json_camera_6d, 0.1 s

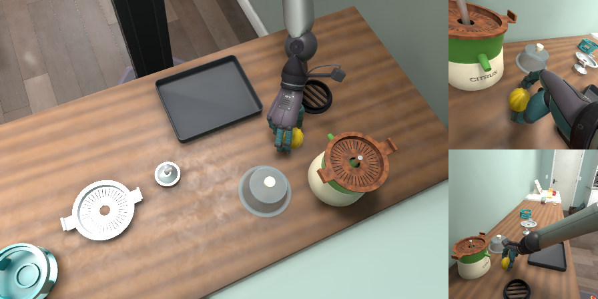R 182 -36 914, 23 55 80, -50 78 -39, 72, tips 15 3 124, 23 90 125, 6 91 125, -10 40 66, -22 40 59. Camera 847, 5 -38 -92
{"arm": {"position": [0.182, -0.036, 0.914], "rotation": [0.838, 0.309, -0.450, -0.496, 0.777, -0.388], "gripper": 0.072, "thumb": [0.015, 0.003, 0.124], "index": [0.023, 0.090, 0.125], "middle": [0.006, 0.091, 0.125], "ring": [-0.010, 0.040, 0.066], "little": [-0.022, 0.040, 0.059]}}

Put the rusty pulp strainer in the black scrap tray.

{"arm": {"position": [0.183, -0.044, 0.895], "rotation": [0.838, 0.309, -0.450, -0.495, 0.777, -0.388], "gripper": 0.073, "thumb": [0.015, 0.003, 0.124], "index": [0.023, 0.090, 0.125], "middle": [0.006, 0.091, 0.125], "ring": [-0.010, 0.040, 0.066], "little": [-0.021, 0.039, 0.060]}}
